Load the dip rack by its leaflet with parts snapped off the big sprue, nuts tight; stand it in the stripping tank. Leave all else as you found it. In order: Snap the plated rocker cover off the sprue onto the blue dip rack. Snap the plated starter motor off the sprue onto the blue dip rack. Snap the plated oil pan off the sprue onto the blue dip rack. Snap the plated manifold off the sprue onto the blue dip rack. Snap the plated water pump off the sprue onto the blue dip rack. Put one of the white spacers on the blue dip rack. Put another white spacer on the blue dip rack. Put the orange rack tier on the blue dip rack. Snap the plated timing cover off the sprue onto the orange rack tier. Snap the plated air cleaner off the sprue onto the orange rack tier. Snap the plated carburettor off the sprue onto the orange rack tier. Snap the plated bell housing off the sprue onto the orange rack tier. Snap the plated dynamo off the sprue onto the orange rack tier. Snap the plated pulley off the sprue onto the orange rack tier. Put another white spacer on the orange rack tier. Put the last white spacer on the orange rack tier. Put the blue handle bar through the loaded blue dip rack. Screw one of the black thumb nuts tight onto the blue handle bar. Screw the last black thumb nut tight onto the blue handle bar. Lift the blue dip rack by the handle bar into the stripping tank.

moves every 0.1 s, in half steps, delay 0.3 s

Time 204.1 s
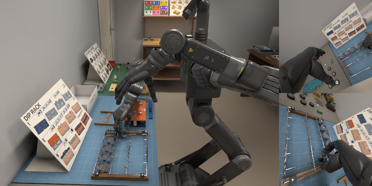C524 R477658485501600500433501426036t515522624i523572626m506572625r490540566l478539559e498606583 L495578413500600500600500496096t515512623i521394624m504394625r487393622l472396602e590558395

hold
hold
Rt500503500i500497500m500497500
R501498502t501505500m500499500
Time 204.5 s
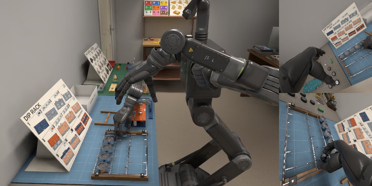C524 R477662485500600500433500426036t515522624i523572626m506572625r490540566l478539559e499609583 L495578413500600500600500496096t515512623i521394624m504394625r487393622l472396602e590558395

Rt501512498i500494499m500495499r500500498l501500498
Rt500502500i500499500m500499500r499500500l501500500
Rt500498500m500499500
R498502501r500500501
R498506501t500498500
R501508502
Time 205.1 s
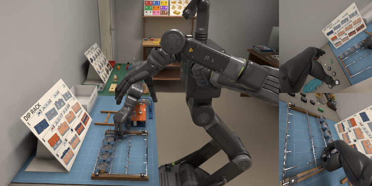C524 R478662485500600500433500426027t515527624i523568625m506569625r490540565l479539559e499609583 L495578413500600500600501496096t515512623i521394624m504394625r487393622l472396602e590558395

hold
hold
Rt500502500i500497500m500498500
Rt500504500i500494500m500496500
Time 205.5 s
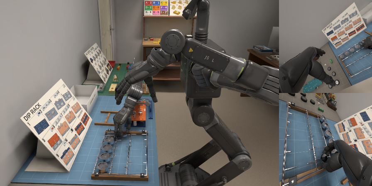C524 R477663485500600500433500426029t515525624i523569626m506569625r490540566l479539559e499609583 L495578413500600500600500496096t515512623i521394624m504394625r487393622l472396602e590558395

R499500503m500496500
Rt500499500i500499499m500496500
Rt500506498i500495498m500498499
Rt501520495i499489497m500492497r500500498l500500498
Rt503532488i498483495m500487494r500500497
Rt503534486i497482494m499485493l501500497
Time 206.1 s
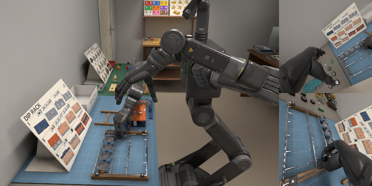C524 R477663485500600500433500426025t515526624i524566626m506566625r490540566l479539559e499610583 L495578413500600500600500496096t515512623i521394624m504394625r487393622l472396602e590558395

Rt503534486i497481493m499484493r500500497
Rr500500497l501501498
Rl500500498
Rt504533486r500500497l500500498
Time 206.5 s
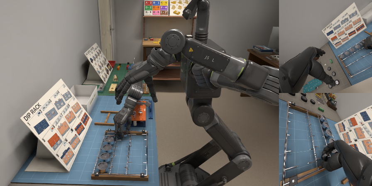C524 R478663485500600500433500426021t516529624i524565625m506565624r490540563l479539557e499610583 L495578413499600500600501496096t515512623i521394624m504394625r487393622l472396602e590558395

hold
Rm500485494r500501497l500501498
R499496503
R499490503
R499484503r499501498l500501498e495486498
R498474501
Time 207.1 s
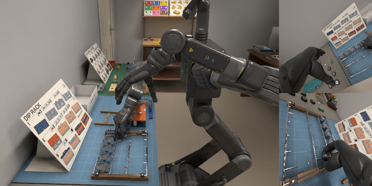C524 R478663485500600500433500426020t516529624i525564625m506564624r491540559l479540554e499610583 L495578413499600500600501496096t515512623i521394624m504394625r487393622l472396602e590558395

R498472501
R500474500i495481493r500502499l500501499
Rt503526490i496484495m500488495
R501496502t503523492i496486496m500490496
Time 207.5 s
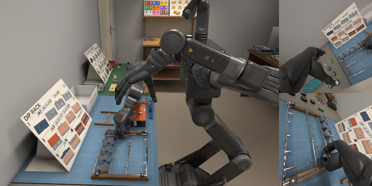C524 R478662485501600501433501426020t516529624i526564625m506564625r490541557l478541551e498608583 L495578413500600500600500496096t515512623i521394624m504394625r487393622l472396602e590558395

hold
Ri497485495
hold
hold
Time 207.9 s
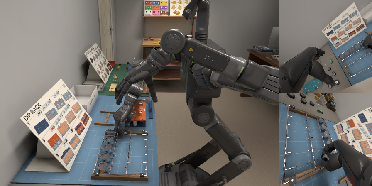C524 R478659485500600500433500426021t515529624i525564626m506565625r490543556l478542551e498607583 L495578413500600500600500496096t515512623i521394624m504394625r487393622l472396602e590558395

R503490512500492500500t502519494i498488496m500492497
R510478524500484500500t502516496i498490497m500494498
R515464540498472501500t502513496i498491497m500495498
R519454549498464501500t502512497i498492498m500496498
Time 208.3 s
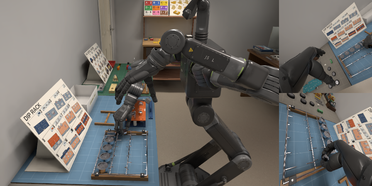C524 R478659485500600500433500426021t516529624i524564626m506564625r490543556l478542551e498607583 L495578413500600500600500496096t515512623i521394624m504394625r487393622l472396602e590558395

R522450554500458500500t502511497
R523446556500456500500t501512497
R523448556499456498500
R523448556501458497500
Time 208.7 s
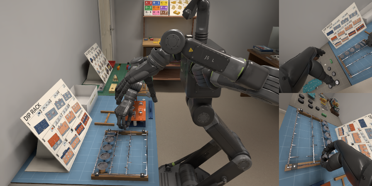C524 R480653491500600500446499416022t516528624i524564626m506565625r490543556l478542551e497603591 L495578413500600500600500496096t515512623i521394624m504394625r487393622l472396602e590558395

R521456552501460497500
R518464547500464500500e505468542
R518476547500464500500
R520484550500462500500t501511497m501497499
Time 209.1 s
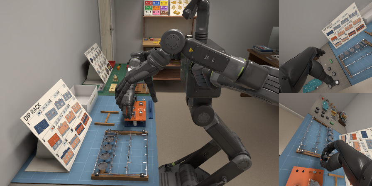C524 R484644501500600500472500404022t516528624i524565626m506565625r490543556l478542551e497595604 L495578413500600500600500496096t515512623i521394624m504394625r487393622l472396602e590558395

R522492554501458497500t501510498i498493498
R523496556501458497500
R522504558501456497500
R522514558500456500500t502511497
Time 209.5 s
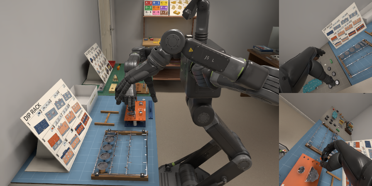C524 R487639509499600500493500400022t516528624i524565626m506565625r490543556l478542551e498590612 L495578413499600500600501496096t515512623i521394624m504394625r487393622l472396602e590558395

R523520556500456500500
R523522556500456500500
R521522557500456500500t501510498
R521524557502458499500
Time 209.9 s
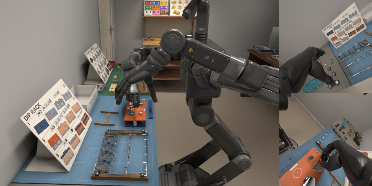C524 R492639521500600500525500403023t515527625i523565626m507565625r490543556l478542551e502592619 L495578413500600500600500496096t515512623i521394624m504394625r487393622l472396602e590558395

R522522554502460499500t501507499i499494499m500498500e513504518
R519524549500462500500t501509498i499494498r500500501l500499501e511504513
R514530538500472500500t501508498
R510534524502482499500
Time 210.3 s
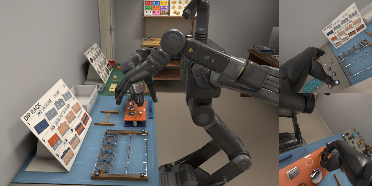C524 R496644532500600500551500414023t516527624i523565626m507565625r490543556l478542551e505595624 L495578413500600500600500496096t515512623i521394624m504394625r487393622l472396602e590558395

R503530512502492499500l501500501
R500522504
R499512503
R500504500
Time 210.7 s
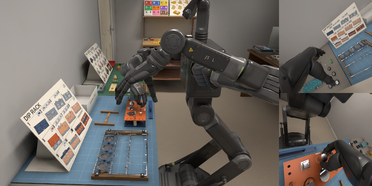C524 R499649539500600500567500426023t516527624i524565626m507565625r490543557l478541551e507597627 L495578413500600500600500496096t515512623i521394624m504394625r487393622l472396602e590558395

hold
R501500502
hold
hold
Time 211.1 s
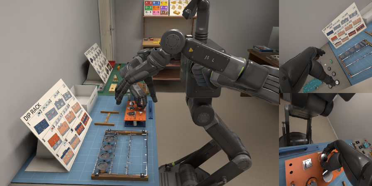C524 R499652540500600500568500427023t516527624i524565626m507565625r490543557l478541552e508599626 L495578413500600500600500496096t515512623i521394624m504394625r487393622l472396602e590558395

hold
R500502500
R500504500
R499506503
R497506504
R498504501
R500502500
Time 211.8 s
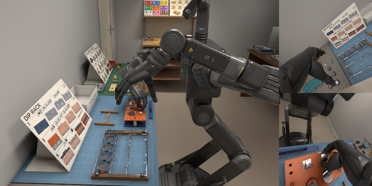C524 R499653539500600500568500427023t516527624i524565626m507565625r490543557l478541552e508599626 L495578413500600500600500496096t515512623i521394624m504394625r487393622l472396602e590558395

R502500499i499495499
R503502501
hold
R502500504
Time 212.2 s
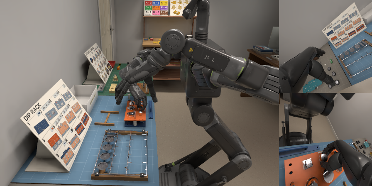C524 R499654539500600500568500427023t516527624i524565626m507565625r490543557l478541552e508599626 L495578413500600500600500496096t515512623i521394624m504394625r487393622l472396602e590558395

R498500505
hold
hold
R500500500
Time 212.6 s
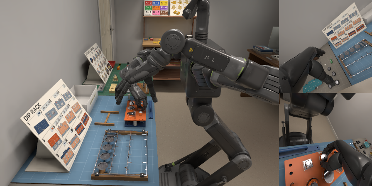C524 R500654539500600500568500427023t516527624i524565626m507565625r490543557l478541552e508600626 L495578413500600500600500496096t515512623i521394624m504394625r487393622l472396602e590558395

hold
hold
hold
Rt500504499i500497499m500499499
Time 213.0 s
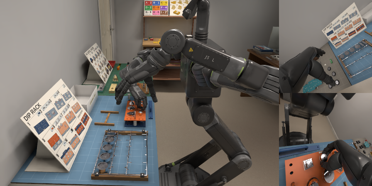C524 R500654540500600500568500427023t516527624i524565626m507565625r490543557l478541552e508600626 L495578413500600500600500496096t515512623i521394624m504394625r487393622l472396602e590558395

Rt500499500i500499500m500499500
Ri500501500m500501500
Rt500499500i500502500m500502500
Rt500498500i500503500m500503500
Rt500497500i500503500m500504500
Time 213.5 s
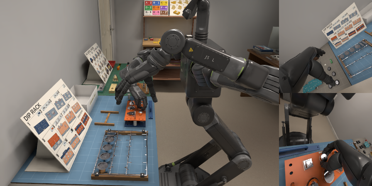C524 R500655539500600500568500427024t516526624i524565626m506565625r490543557l478541552e508600626 L495578413500600500600500496096t515512623i521394624m504394625r487393622l472396602e590558395

Rt500495500i499508500m500505500r500499502l500499502
Rt500497500i499508499r500498506l500500503
Rl500499504
Ri500501500r500500504l500499502
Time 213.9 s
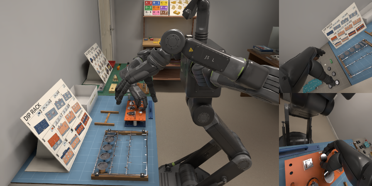C524 R500655539500600500568500427029t516524624i524568626m507568625r490543557l478541552e508600626 L495578413500600500600500496096t515512623i521394624m504394625r487393622l472396602e590558395

Ri501498500r500500502l500500502
Rr500500502l500500502
Ri500498500
Ri500499500r500500502l500500502
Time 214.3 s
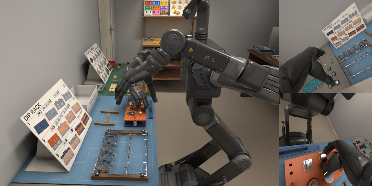C524 R500655539500600500568500427037t515521624i523575625m507572625r490541563l478540556e508600626 L495578413500600500600500496096t515512623i521394624m504394625r487393622l472396602e590558395

Rr500499501
R499498503r500499501
R499490503r500499501l501499501
R498478505t500503500i500497500m500497500
R494462519500494500500t500504500i500499500m500498500
R488452539500486500500t500508499i499497500m500496499r500501498l500500498
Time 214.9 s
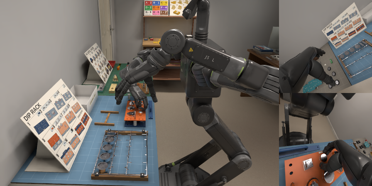C524 R500655539500600500568500427036t515521624i524573625m507572625r490540565l478540558e508600626 L495578413500600500600500496096t515512623i521394624m504394625r487393622l472396602e590558395

R480450568500476500500t500501500i500499500m500499500r500501500l500499500
R471454592499468498500l500500501e515464535
R467460605499464498500r500500501e517466536
R466462608500462500500e515468531
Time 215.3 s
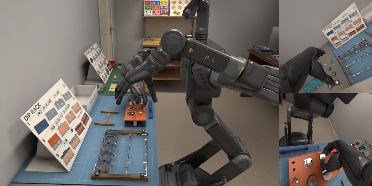C524 R498648543500600500571501430030t516525624i524571625m507570625r490540566l479539559e508597628 L495578413500600500600500496096t515512623i521394624m504394625r487393622l472396602e590558395

R468472600500464500500e514476524
R471482592502466499500
R475502581502472499500
R477522576502474499500
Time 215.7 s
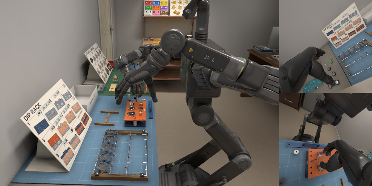C524 R492640561500600499585500447030t515524624i524570625m507569625r490541566l479539560e511591635 L495578413500600500600500496096t515512623i521394624m504394625r487393622l472396602e590558395

R474538584502472499500
R470546594502466499500
R469550602500464500500e506492508
R471548596500466500500e501482506
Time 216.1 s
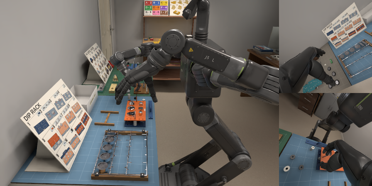C524 R487640577500600499594500465030t515524624i524570625m507569625r490541566l479539560e514589638 L495578413500600500600500496096t515512623i521394624m504394625r487393622l472396602e590558395

R476536578501472502500
R482526555503480501500
R490512529
R495506513501496502500
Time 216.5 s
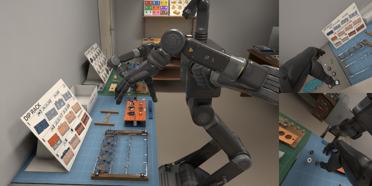C524 R481649595501600499599499487030t515524624i524570625m507569625r490541566l479539560e515588640 L495578413499600500600501496096t515512623i521394624m504394625r487393622l472396602e590558395

hold
hold
hold
R501514502
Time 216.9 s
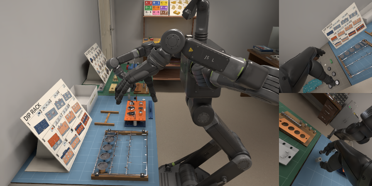C524 R479652602500600500600500496030t515524624i524570625m507569625r490541566l479539560e515588640 L495578413499600500600501496096t515512623i521394624m504394625r487393622l472396602e590558395

R499528503
R499538503
R499536503
R501532502
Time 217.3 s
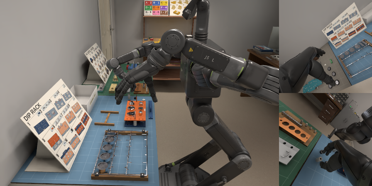C524 R479654602500600500600500496030t515524624i524570625m507569625r490541566l479539560e515589640 L495578413500600500600500496096t515512623i521394624m504394625r487393622l472396602e590558395

R501526502t500503500i500498500m500497500
R501516502t500505500i500495500m500495500
R500506500m500495500
R500502500t499505500i500495500m500495500
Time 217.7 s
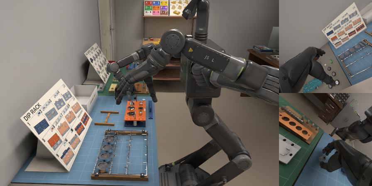C524 R479660603500600500600500496030t515524624i524570625m507569625r490541566l479539560e515592639 L495578413500600500600500496096t515512623i521394624m504394625r487393622l472396602e590558395

Rt499504500i500495500m500495500
Rt500504500i500495500m500495500
Rt500504500i500495500m500495500
Rt500505500i500495500m500495500
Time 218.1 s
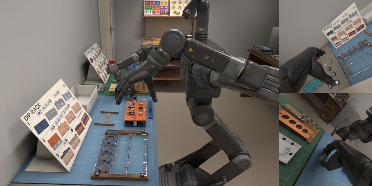C524 R479663603500600500600500496019t515530624i524564625m507563625r490541566l479539560e515593638 L495578413500600500600500496096t515512623i521394624m504394625r487393622l472396602e590558395

Rt500500499i500495500m500500499
Rt500499499i500494500
Rt500506498i499498499m500496498
Rt501513497i499498498m499493498r500500498l500500498
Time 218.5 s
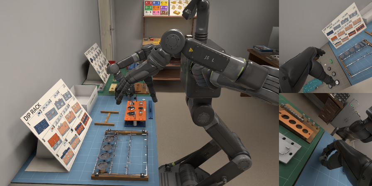C524 R479662603500600500600500496011t515532625i524558626m507559626r490541566l479539560e515593638 L495578413500600500600500496096t515512623i521394624m504394625r487393622l472396602e590558395

R499494503t501511498i499500499m500495499r500500497l501500497
R501482502t501510498i499497499
R505462491500498500500t501510498i499495499m500494498r500500497l501501497
R511444472500494500500t501511497i499494498m499493497r500500497e494470501
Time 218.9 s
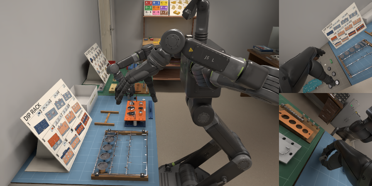C524 R479663603500600500600500496010t515533624i524557625m506559625r490541565l478539559e515593638 L495578413500600500600500496096t515512623i521394624m504394625r487393622l472396602e590558395

R518432447500488500500l500500498e483454493
R529430422499484498500t501512496r500500497l500500498e473450482
R535434407499480498500l500500498e466448472
R538436404499480498500t501513496m500493497r500500497l500501498e465456464
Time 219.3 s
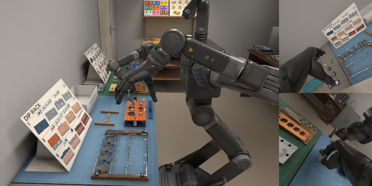C524 R480655599499600500600501498009t515534625i524557626m506559626r490541561l479540555e515590639 L495578413500600500600500496096t515512623i521394624m504394625r487393622l472396602e590558395

R536436405500480500500t501514496i499494498m500492497l500501498e464460458
R535436407500482500500t501515495i498493497r499501498l500501498e462452449
R530446421499484498500m500491496e464456449
R525458441499488498500l500501499e473470458
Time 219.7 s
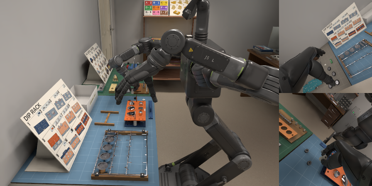C524 R487642582500600500599500511009t515534624i524557625m506558625r491541558l479541553e509580634 L495578413500600500600500496096t515512623i521394624m504394625r487393622l472396602e590558395

R516476464499492498500r500501499e486484476
R506486484e495490489
R501496497e497498495
hold
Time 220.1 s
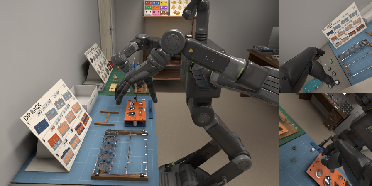C524 R493632567500600501598500521009t515534624i523557625m507558625r490541557l478542551e503573625 L495578413500600500600500496096t515512623i521394624m504394625r487393622l472396602e590558395

hold
hold
hold
hold
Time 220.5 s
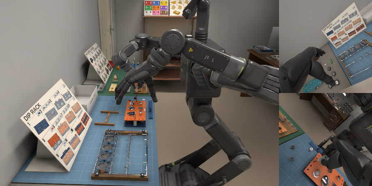C524 R493632566500600500598500522009t515534625i523557625m507558625r490542556l478542551e502572624 L495578413500600500600500496096t515512623i521394624m504394625r487393622l472396602e590558395

hold
R499504503
R499508503i499494498r500501499
R500512500
R500512500
R500512500
R499512503
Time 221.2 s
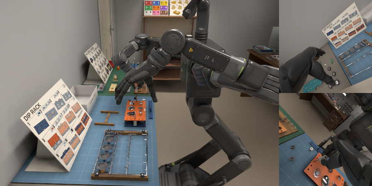C524 R493633566500600500598500522009t515534624i524557625m507558625r490542556l478542551e502572624 L495578413500600500600500496096t515512623i521394624m504394625r487393622l472396602e590558395

R501512502
R501512502
R501512502m499490495
R499512503
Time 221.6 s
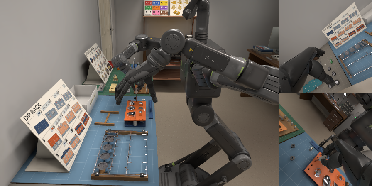C524 R493635566500600500598500522009t515534624i524557625m507558625r490543556l478542551e502574623 L495578413500600500600500496096t515512623i521394624m504394625r487393622l472396602e590558395

R499512503
R501510502
R501506502
hold
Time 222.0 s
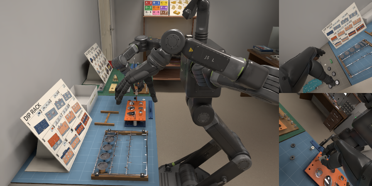C524 R493638566500600500598500522009t515534624i524557625m507558625r490543556l478542551e502575623 L495578413500600500600500496096t515512623i521394624m504394625r487393622l472396602e590558395

hold
R499518503
R499536503
R501548502
R500544500e497516493
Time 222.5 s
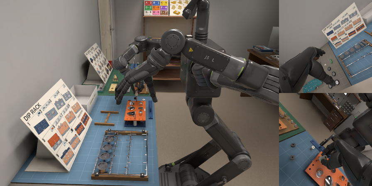C524 R493639566500600500598500522009t515534624i524557625m507558625r490543556l478542551e502576623 L495578413500600500600500496096t515512623i521394624m504394625r487393622l472396602e590558395

R499536503
R498524501
R501512502
hold
